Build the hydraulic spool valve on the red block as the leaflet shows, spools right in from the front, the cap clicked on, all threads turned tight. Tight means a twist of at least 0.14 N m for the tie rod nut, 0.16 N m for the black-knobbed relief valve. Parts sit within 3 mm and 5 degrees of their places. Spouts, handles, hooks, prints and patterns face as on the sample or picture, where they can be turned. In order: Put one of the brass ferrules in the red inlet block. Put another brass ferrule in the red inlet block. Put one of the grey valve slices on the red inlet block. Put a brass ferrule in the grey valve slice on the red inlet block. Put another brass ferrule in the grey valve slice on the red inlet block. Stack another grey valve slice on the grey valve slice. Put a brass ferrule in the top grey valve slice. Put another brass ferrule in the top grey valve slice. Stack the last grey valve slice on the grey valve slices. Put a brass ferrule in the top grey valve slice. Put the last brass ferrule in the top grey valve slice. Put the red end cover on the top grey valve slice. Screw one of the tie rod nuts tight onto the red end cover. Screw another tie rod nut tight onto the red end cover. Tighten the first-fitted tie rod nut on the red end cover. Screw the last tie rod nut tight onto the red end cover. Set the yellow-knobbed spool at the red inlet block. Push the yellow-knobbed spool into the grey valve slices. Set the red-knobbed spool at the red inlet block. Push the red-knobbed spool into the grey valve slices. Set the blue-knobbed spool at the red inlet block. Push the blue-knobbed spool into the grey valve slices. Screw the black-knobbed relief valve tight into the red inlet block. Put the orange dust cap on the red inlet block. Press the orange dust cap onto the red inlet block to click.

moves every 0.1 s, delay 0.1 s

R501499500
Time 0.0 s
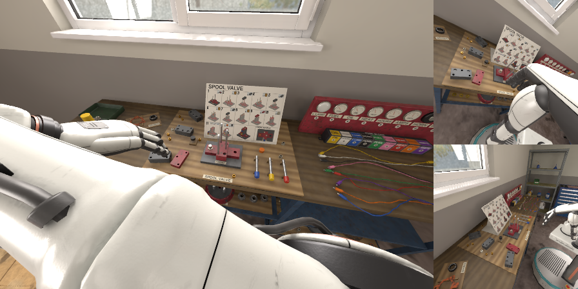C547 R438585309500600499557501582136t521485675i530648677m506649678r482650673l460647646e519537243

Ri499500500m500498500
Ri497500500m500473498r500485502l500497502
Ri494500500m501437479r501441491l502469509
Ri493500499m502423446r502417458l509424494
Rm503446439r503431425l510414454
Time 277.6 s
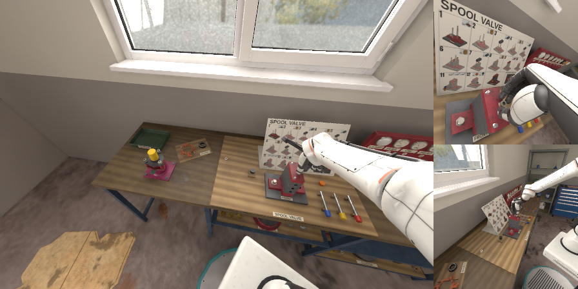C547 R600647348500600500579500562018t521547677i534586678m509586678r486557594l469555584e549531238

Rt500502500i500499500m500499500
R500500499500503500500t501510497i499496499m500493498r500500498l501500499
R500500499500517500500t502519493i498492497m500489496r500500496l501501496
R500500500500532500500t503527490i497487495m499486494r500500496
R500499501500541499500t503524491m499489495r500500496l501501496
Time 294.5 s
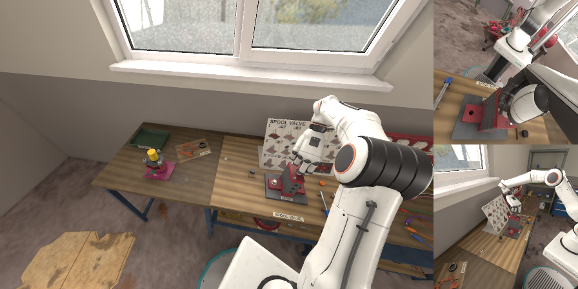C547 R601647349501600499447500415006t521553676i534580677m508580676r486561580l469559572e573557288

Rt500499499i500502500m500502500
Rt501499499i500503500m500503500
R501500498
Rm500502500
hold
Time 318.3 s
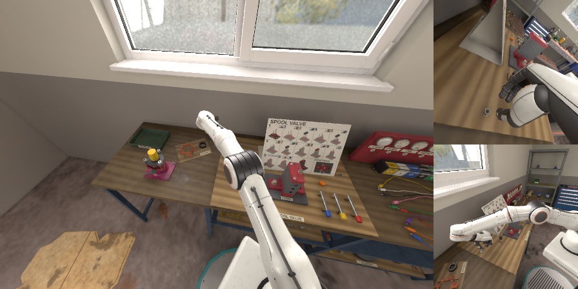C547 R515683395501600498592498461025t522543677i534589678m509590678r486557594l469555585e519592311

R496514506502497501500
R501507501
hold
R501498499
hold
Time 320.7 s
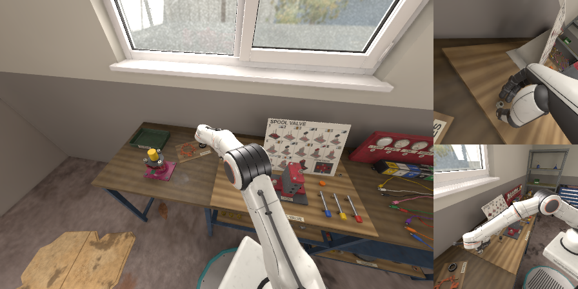C547 R513691400500600500596500527025t522543677i534589678m509590678r486557594l469555585e518576303

R501507499501495500500
R501508499
R501505499
hold
hold
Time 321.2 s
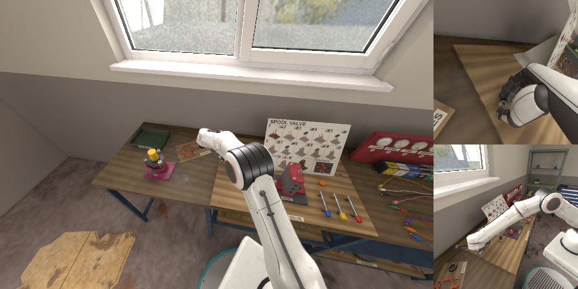C547 R513694401500600500593500536025t521543677i534589678m509590678r486557594l469555585e519575303

R501501498t501502500m500499500
R501500498t501506499i499498500m500497499r500500498l501501498
Rt501510497i499496499m500496498r500500496l501501496
R501500499t501511497i499495499m500495498r500500496l501501496
Rr500500496l501501496
Rr499500496l501501496
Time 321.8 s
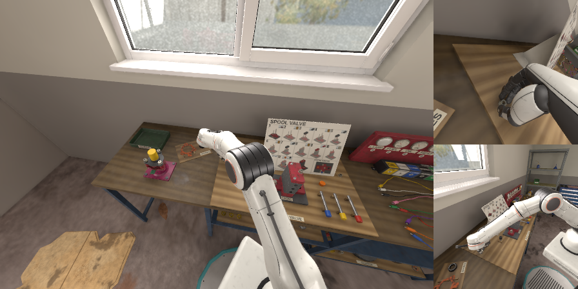C547 R513694401500600500594500535012t522552675i533585677m509585676r486557590l470556581e519575303

Rr499500496
Rr500501496l500501497
Ri500498500m500498500r500501496l500501497
Rt500503500r500501496l500501497
Rt500504499r500501496l500501497
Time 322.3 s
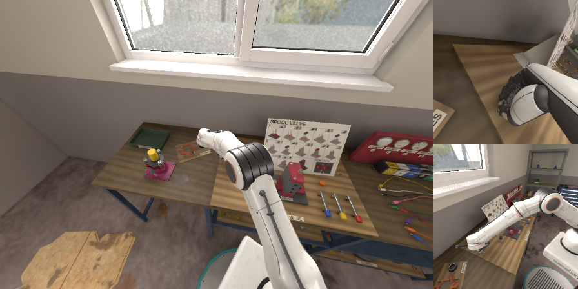C547 R513694401500600500594500535011t522553675i533585677m509585677r486558584l470558575e519575303

Ri500498499m500497499l500501497
R500498499t500505499i500497499r499502498
R501492498
R502484497500499500500r499502499
R509479494500498500500m500497499
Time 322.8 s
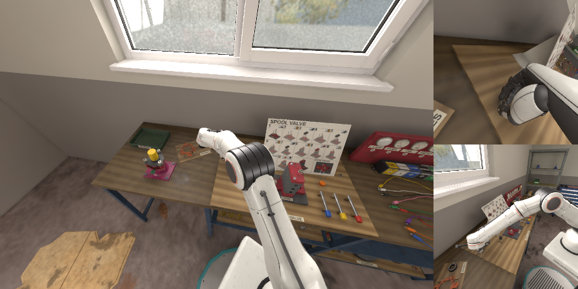C547 R514692400500600500593500536009t522553675i534584677m509584677r486560580l469559572e519574302

R518477490500497500500m500496499
R528474485500495500500t500505498r500501499
R534471481500494500500
R538470479500493500500t500506498
R538470478499493500500
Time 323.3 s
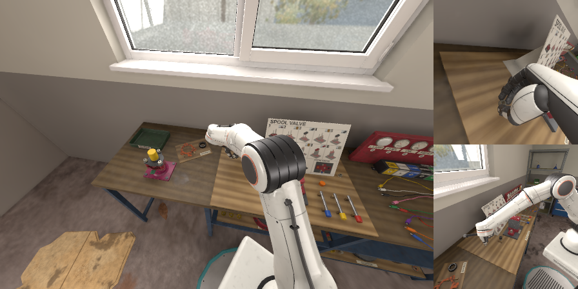C547 R526679394500600501590500544009t522553675i534584677m509583677r486561579l469559572e526560294

R538470478499493500500
R538470479500493499500
R538470479500493499500
R538471479499493500500
R538472479499493500500
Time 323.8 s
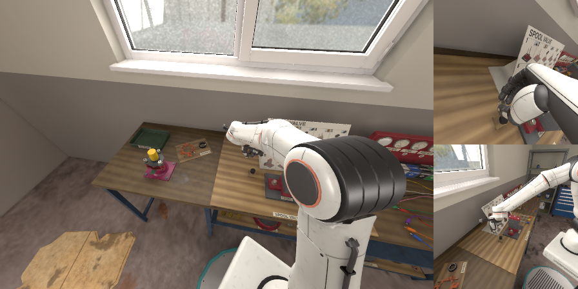C547 R547663383500600500583500556009t522553675i534584677m509583677r486561579l469559572e539544276

R539473478500494499500
R540474477500494499500
R540475477500493500500
R541475478500493500500
R541477478499494499500
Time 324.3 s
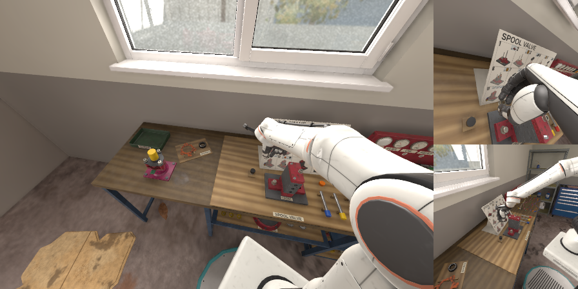C547 R568649372499600501574500567009t522553675i534584677m509583677r486561579l469559572e547535257

R541478477499494499500
R541481476500493499500
R543488476500493499500
R542497477500494500500
R532504483500495500500
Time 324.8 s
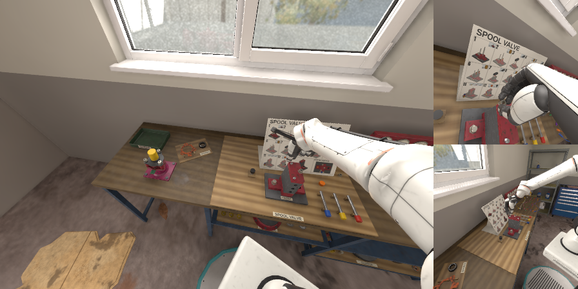C547 R591640360500600500565500576009t522553675i534584677m509583677r486561579l469559572e550532242

R521506490500496499500
R506507498
R495506504499499499500
R493503504
hold
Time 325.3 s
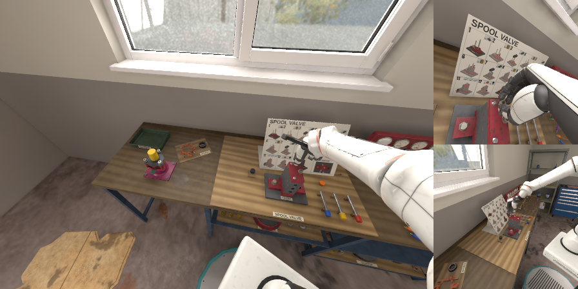C547 R597644358500600500561500579009t522553675i534584677m509583677r486561579l469559572e551532241

hold
hold
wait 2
R499500499501500501500
hold
R500499499
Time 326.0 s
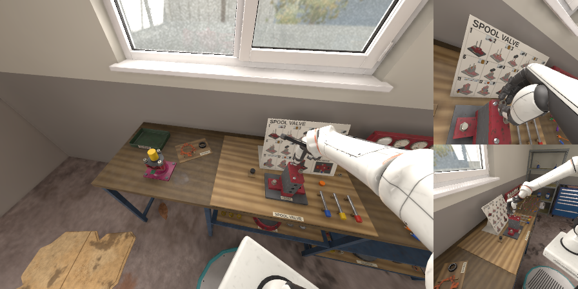C547 R596644358500600500561500579009t522553675i534584677m509583677r486561579l469559572e551532242

hold
hold
R497500501t501505499
R493501503500500499500
R493501503
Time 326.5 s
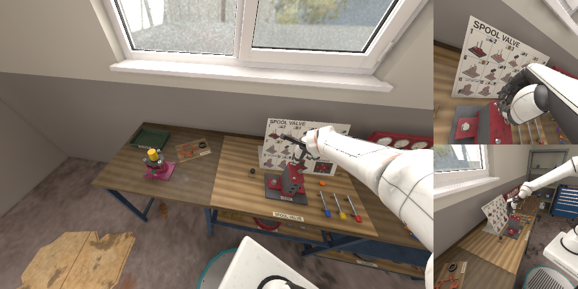C547 R595644358500600500561500579009t522553675i534584677m509583677r486561579l469559572e551532242

R495502501
R498503500
R499504499500502500500
R499503499500511501500
R499501499500520501500
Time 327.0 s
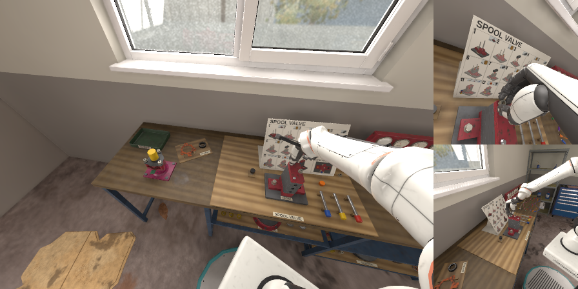C547 R593646359500600500563500577009t523553675i534584677m509583677r486561579l469559572e551532243

R500499500500525500500t500505498m500495498
R500499500500527499500i499497500
R499499500500535499500
R499498501499545500500
R500499501499549500500i499497499
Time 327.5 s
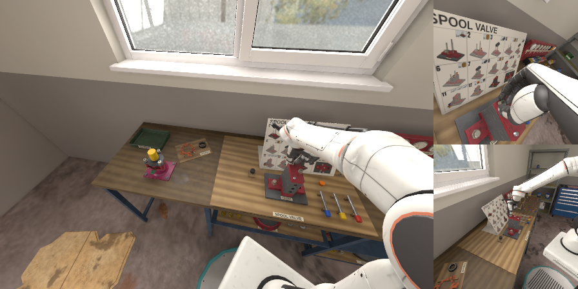C547 R593646360500600501595500532008t522554675i534584678m509583677r486561579l469559572e551533251

R500500501499549500500t501505499
R500500500499549500500
R501500500499551500500
R501500500499552500500
R501501500499552501500t501506499i499496499
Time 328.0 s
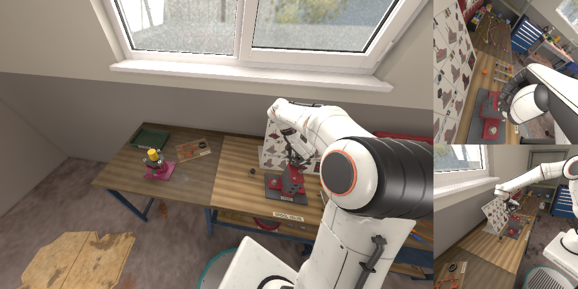C547 R593646360500600501582500442008t522554675i533584678m509582677r486561579l469559572e552543276

R502501500499552501500
R502501499500551501500
R502501499500551501500
R502501499500552502500
R502502498501551502500t501508498i499495499
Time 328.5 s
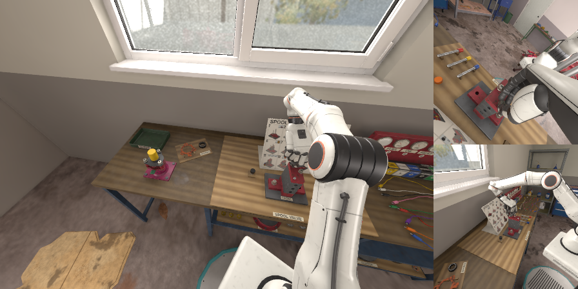C547 R594646361501600500499500400007t522554676i533583678m509582676r486561579l469559572e562559295

R502502498501550501500
R502501498501547501500
R503501497501545502500
R502501497502537502500
R501501498502520501500
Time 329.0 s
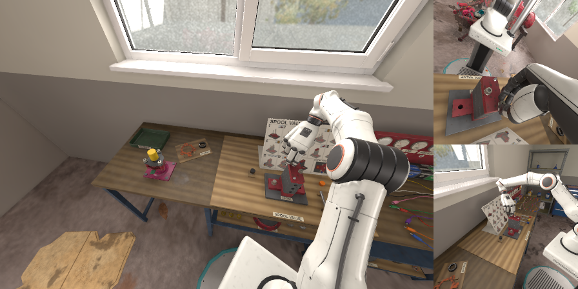C547 R594646361500600499422500438007t522554676i533583678m509582676r486561579l469559572e575563294

R501501498501506501500
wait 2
Rt501504499i500497499m500498500
Rt500501500i500499500m500499500
Rt500499500i500501500m500501500
Rt500498500i499502500m500502500
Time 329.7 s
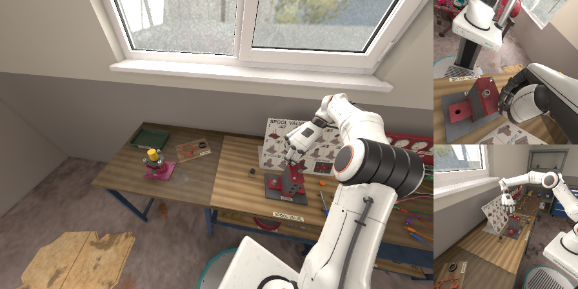C547 R595646361500600500416499447008t522554676i534583679m509582677r486561579l469559572e577561292

Rt500498500i499502500m500503500
Rt500498500i500502500m500503500
Ri500502500
Rm500501500
Rm500501500
R501499498
R502499497500492500500i500499500r501500500l499500500
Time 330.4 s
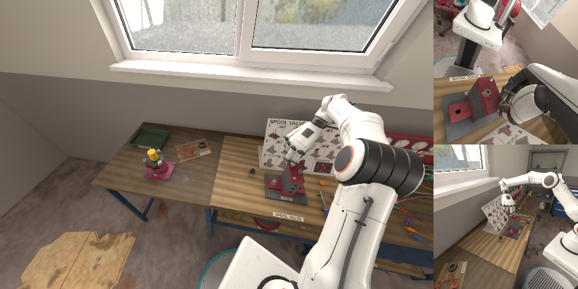C547 R595646361499600500416499446015t521551676i533587679m509586676r486561579l469559572e577561291

R501499498500476500500
R500499499500462499500
R499499500500455499500
R498498500499452499500m501498500r499500500l501500500
R498498499499451499500
